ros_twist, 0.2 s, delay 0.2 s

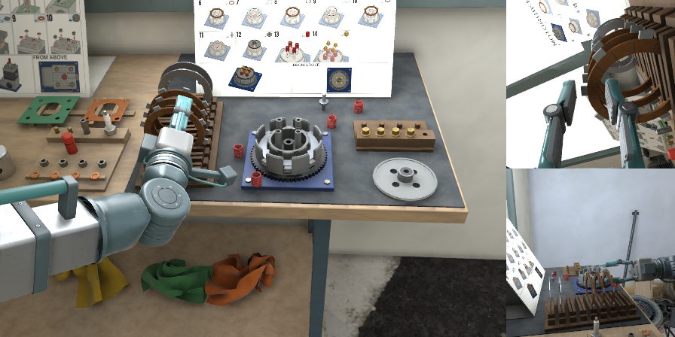R 645 -323 115, 100 7 0, -2 38 -92, 33. Base. Camera -12 -528 581, 74 10 -66, 9 -99 -5

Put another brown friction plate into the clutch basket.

twist: {linear: {x: 0.000, y: 0.000, z: 0.000}, angular: {x: 0.00, y: 0.00, z: 0.00}}
gripper: {position: 0.000}
cmd_vel: {linear: {x: 0.000, y: 0.000}, angular: {z: 0.00}}
